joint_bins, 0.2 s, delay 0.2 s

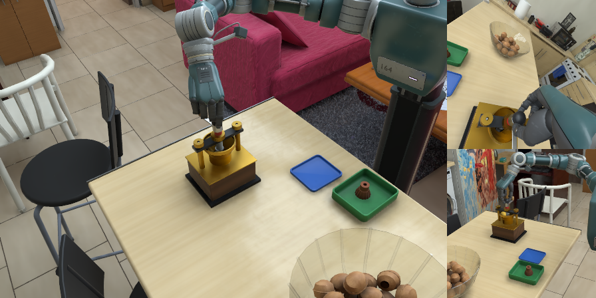R joints 102 57 -91 92 113 -67 -27, 567 -184 209, -1 -1 -100, 50 87 -1, 9, tips 14 30 124, 16 65 125, 6 43 69, -10 40 61, -21 40 55. Torso joints 681. Camera 1013 424 796, -45 -59 -67, -76 65 -7

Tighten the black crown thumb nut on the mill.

138 124 118 148 77 114 232 0 128 128 128 128 128 128 128 128 126 128 128 127 128 129 127 128
